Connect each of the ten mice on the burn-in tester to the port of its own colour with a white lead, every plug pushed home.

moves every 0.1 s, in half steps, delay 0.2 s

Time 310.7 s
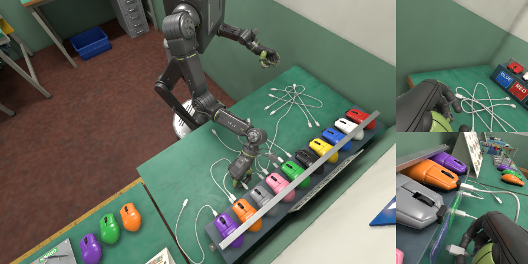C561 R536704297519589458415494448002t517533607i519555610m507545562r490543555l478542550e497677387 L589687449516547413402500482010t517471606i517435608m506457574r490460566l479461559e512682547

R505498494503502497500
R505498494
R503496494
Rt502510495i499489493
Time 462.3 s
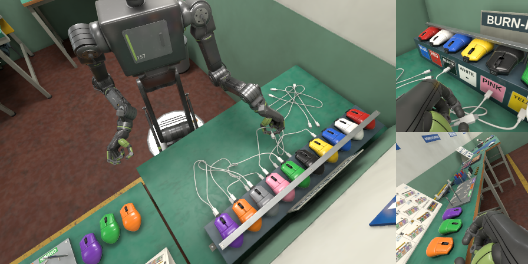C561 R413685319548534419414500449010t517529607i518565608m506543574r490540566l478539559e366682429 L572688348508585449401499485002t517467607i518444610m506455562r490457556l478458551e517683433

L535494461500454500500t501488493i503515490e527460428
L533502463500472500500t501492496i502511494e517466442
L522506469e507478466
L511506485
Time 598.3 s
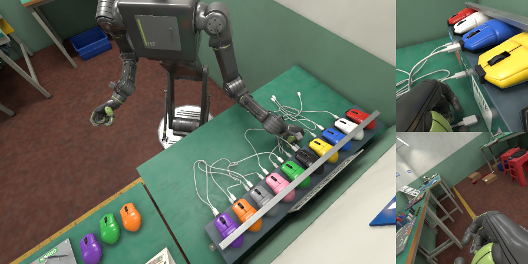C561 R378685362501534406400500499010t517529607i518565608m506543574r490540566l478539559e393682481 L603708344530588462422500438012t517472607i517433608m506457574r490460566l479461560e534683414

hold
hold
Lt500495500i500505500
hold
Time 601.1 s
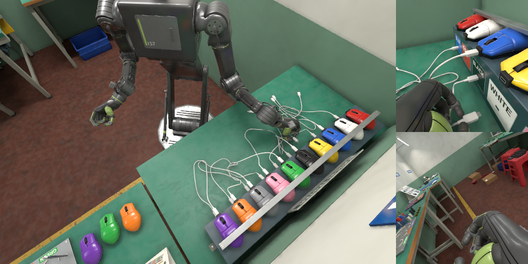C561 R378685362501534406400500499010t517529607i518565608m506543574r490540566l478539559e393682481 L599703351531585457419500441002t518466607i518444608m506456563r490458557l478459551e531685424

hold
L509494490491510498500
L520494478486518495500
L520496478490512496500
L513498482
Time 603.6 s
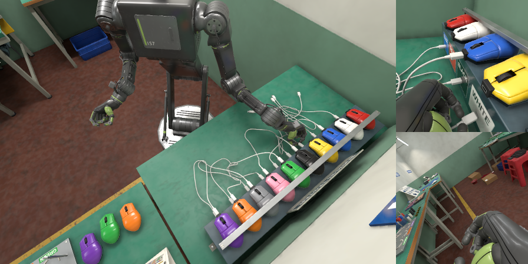C561 R378685362501534406400500499010t517529607i518565608m506543574r490540566l478539559e393682481 L604703343532577445418493443002t515467608i519444608m506455563r490457556l478458551e532684420

L504500496500506500500e510500509
L503500497
hold
hold
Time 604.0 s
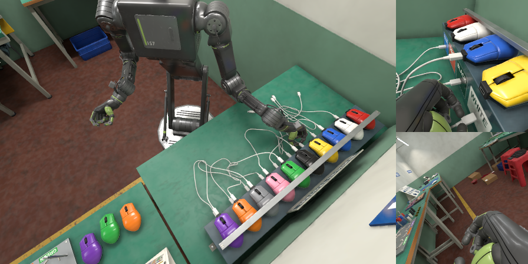C561 R378685362501534406400500499010t517529607i518565608m506543574r490540566l478539559e393682481 L605703343532577445418493444002t514467608i519444609m506455562r490457556l478458551e533684420

L500498497
L499498499t505480488i504518488
L499498499t501493496i501507496
Lt500501500i500499500
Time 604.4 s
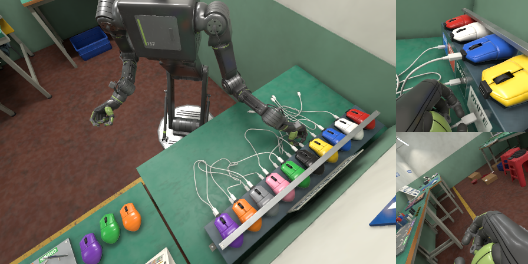C561 R378685362501534406400500499010t517529607i518565608m506543574r490540566l478539559e393682481 L605703343531577445417493444002t514467608i519444609m506455562r490457556l478458551e533684421

Lt500503500i500497500
L497498500t501506500i500494500
Lt502511501i499488499m500501505r500502503l501502502
Lt502505499i499491499m500502507r500501503l501503503
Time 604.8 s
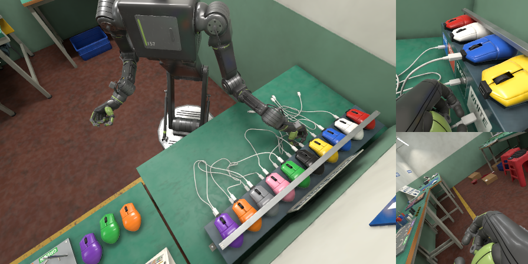C561 R378685362501534406400500499010t517529607i518565608m506543574r490540566l478539559e393682481 L605703342531577444417493444005t514468608i519442609m506455562r490457556l478458551e533684421

Lt502500498i499495499m500501508r500502506l500502505
Lm500500506r500500504
L493502502510494498500t501498499i500501500m500500505r500501503
L489504503518488495500r500500502l501500502
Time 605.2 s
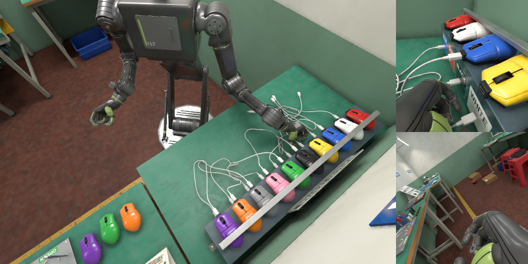C561 R378685362501534406400500499010t517529607i518565608m506543574r490540566l478539559e393682481 L605703343531577445417493444014t516474607i517433608m506457570r490459561l478461555e533685421

L492502503514490496500r500500502
Lr500500502l501500502
Lr500500502l500500502
hold
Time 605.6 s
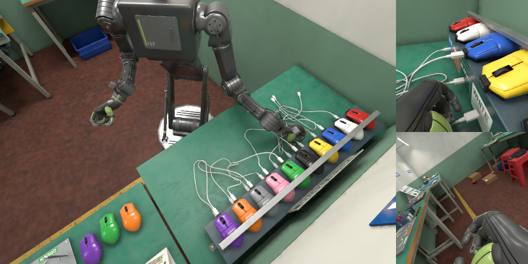C561 R378685362501534406400500499010t517529607i518565608m506543574r490540566l478539559e393682481 L604704343536581454421500439013t517473606i518434608m506457574r490459564l479461558e532684417

Lt500495500i500505500r500501502
L496496499r500501501
Li500505500
L497496497i501505500
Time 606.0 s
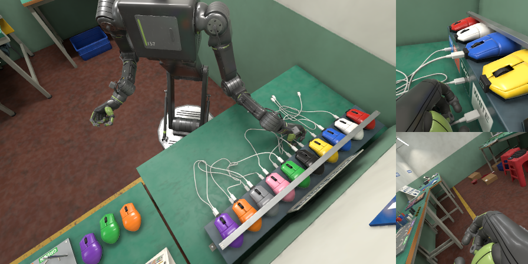C561 R378685362501534406400500499010t517529607i518565608m506543574r490540566l478539559e393682481 L604704344536581454421500439010t517471606i518436608m506457574r490460566l478461559e532684417

Lt500499500i500505500
Lt501498500i501505500
Lt500497500i500500499
Lt500497500i500499499
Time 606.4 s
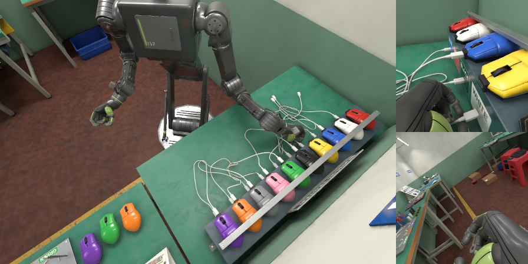C561 R378685362501534406400500499010t517529607i518565608m506543574r490540566l478539559e393682481 L603703343536581454421500439004t517468606i518441608m506457574r490460566l478461559e532684417

Lt500497500
L497498500t500497500
Lt500497500
Lt500497500
hold
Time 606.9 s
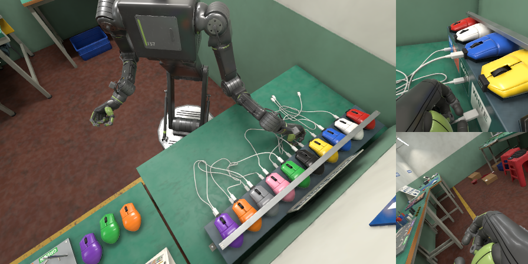C561 R378685362501534406400500499010t517529607i518565608m506543574r490540566l478539559e393682481 L603703343536581454421500439000t517463606i518440607m506457574r490460566l478461559e532684417

Lt501497497i501505498m500500499r500500499l501500499
Lt501491493i502511494m500500497r500500497l501500498
Lt502486490i503516491l501500497
Lm500500497r500500497
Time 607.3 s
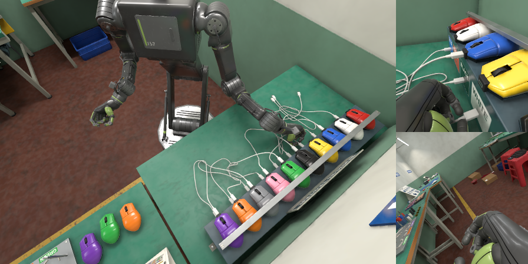C561 R378685362501534406400500499010t517529607i518565608m506543574r490540566l478539559e393682481 L603703343536581454421500439000t517462607i518440608m506457574r490460566l479461559e532684417

L500498503t502484490i503516491m500500497r500500497l501500497
L504498504m500500497r500500497
L507498498500498500500m500500497r500500497l500499498
L507498493500496500500m500500497r500500497l500500498
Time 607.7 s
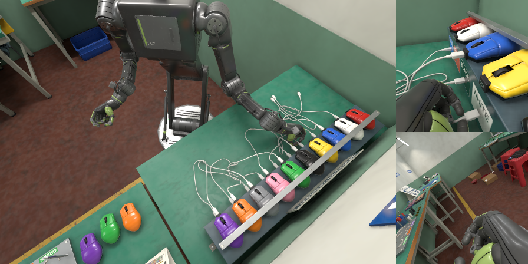C561 R378685362501534406400500499010t517529607i518565608m506543574r490540566l478539559e393682481 L603704344536581454421500439000t518463606i519441608m506457569r490460562l479461555e532684417

L506498487499496499500
L509496484i503516489m500500497r500499497l500499498
L508496483
L508498485
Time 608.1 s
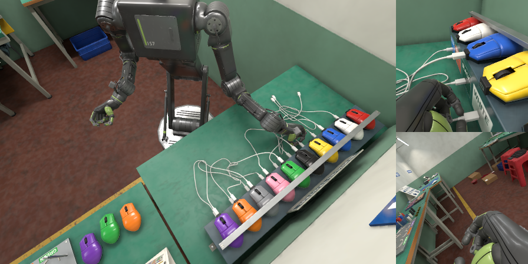C561 R378685362501534406400500499010t517529607i518565608m506543574r490540566l478539559e392682481 L604704344537581455423500436000t516462606i519440608m506456566r490460559l479461553e532684416

L505498491m500499498r500499499l500499499
L501498496500506500500
L500498497
L500498497r499498499
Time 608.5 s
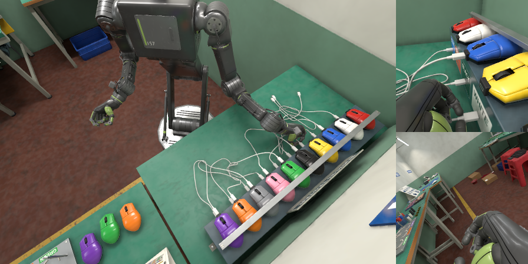C561 R378685362501534406400500499010t517529607i518565608m506543574r490540566l478539559e392682481 L604703344537581454423500437000t515462606i518440608m506456563r490459557l478459551e532684415

hold
hold
R515502492504488501500 L500498497
R535504485509474502500 L499498499t503488493i503513493
R550504477513460504500 Lt501496498i501505498
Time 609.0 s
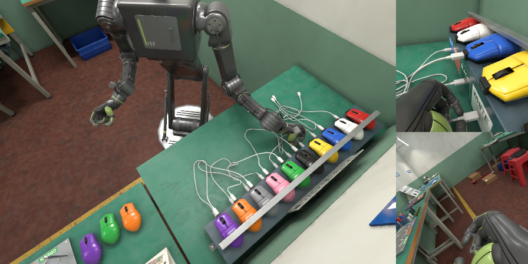C561 R378685362501534406400500499010t517529607i518565608m506543574r490540566l478539559e393682481 L604703344536581454422500438000t516462606i518440608m506455563r490457556l478459551e532684417

R562506473516452503500e417486476 L497496500t500501500i500499500
R568508469517448505500e407484460 L497486500t499503500i498497499
R568508469516446506500e411482447 L492478506t499506501i498494499
R569506471515446508500e414480434 L480470525t500507500i499495500m500501505r500502504l500500503
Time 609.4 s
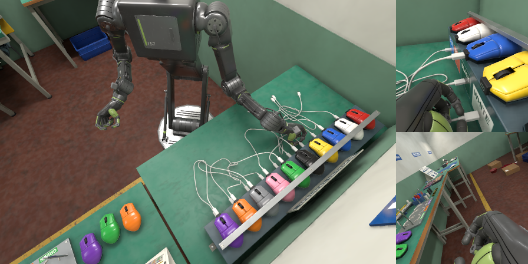C561 R390687358525543413404499472010t517529607i518565608m506543574r490540566l478539559e381680478 L604703344536581454421500438000t517462606i519440609m506455563r490457556l478459551e532684417

R569506471516446509500e421476424 L466464544t501505501m500502507r500501503l500501503
R569506471515446511500e430472413 L449466554499504499500t501503500m500502508r500502507l501502506e494508564
R568506472513448512500e440470408 L435472552497512497500m500500506e506504583
R557504476512456511500 L420482536494522497500t501501500i500501500m500499504r500500504l500500503e514500593
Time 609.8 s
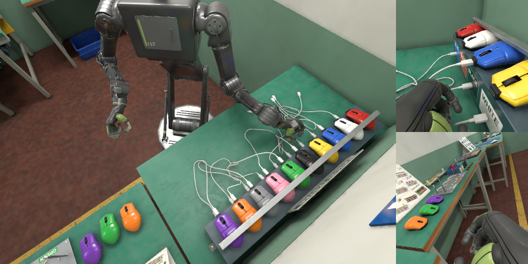C561 R406689352552555434422499437010t517529607i518565608m506543574r490540566l478539559e363676465 L600697349536581454421500438008t516469606i517435608m506457567r490459559l478459553e530685421

R541502481507468507500 L407488516493532499500m500499503r500500502l500500502e519492590
R522500490504482504500 L400494504491538498500r500500502l500500502e517486583
L398498497491540498500e503488572
L398498494490542499500r500500502e505486563
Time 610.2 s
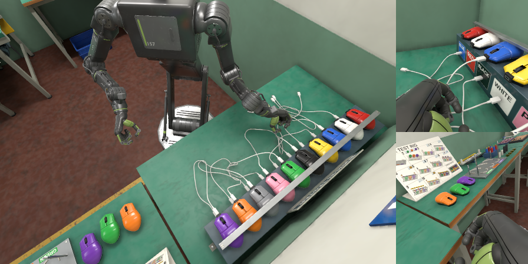C561 R418691348564563457444499417010t517529607i518565608m506543574r490540566l478539559e354671448 L585693356532579447414500448009t517470606i517435608m506457573r490459564l478460557e532685440

L398496494490540499500e522480557
L399496496490540499500e523478550
L401496494489542501500e511482545
L401498494489542501500e504484538
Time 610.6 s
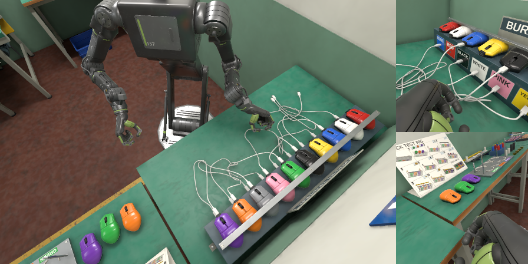C561 R420691347566564461449500414010t517529607i518565608m506543574r490540566l478539559e353670446 L560692355514574434402499479010t518471606i517436608m506457574r490459566l478461559e535682454

L401498494490540502500e499486531
L401496494490540502500e492490527
L401496494490542502500e497492521
L401496494490542505500e508492512
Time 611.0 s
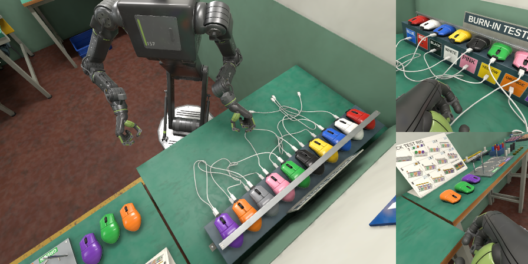C561 R420691347566564461449500414010t517529607i518565608m506543574r490540566l478539559e353670446 L537692353492568427400499510010t518471607i517436608m506457574r490459566l478461559e536679463

L402498493490540505500e514494502
L402498493490540505500e517496493
L402496493492540506500e518500486
L402496493492540506500e517504478
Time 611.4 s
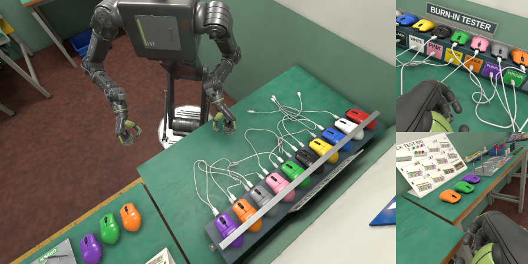C561 R420691347566564461448500414010t517529607i518565608m506543574r490540566l478539559e353670446 L514691352469562428408499540010t518471607i517436608m506457574r490459566l478461559e536677465

L402498493492540506500e518506468
L402498493492540509500e518508459
L402496493492540509500
L402496493493540507500
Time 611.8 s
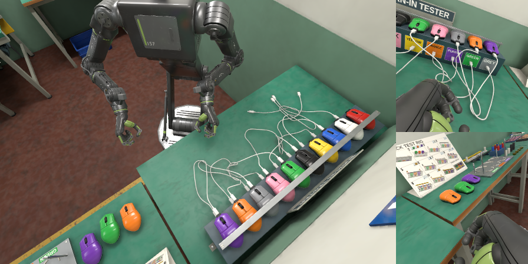C561 R420691347566564461448500414010t517529607i518565608m506543574r490540566l478539559e353670446 L494690351449557436422499562010t518471607i517436608m506457574r490459566l478461559e539678460

L405496492493540507500
L422498494496534507500e512508438
L443498495497524506500e511506448
L470498497497514503500e505502470
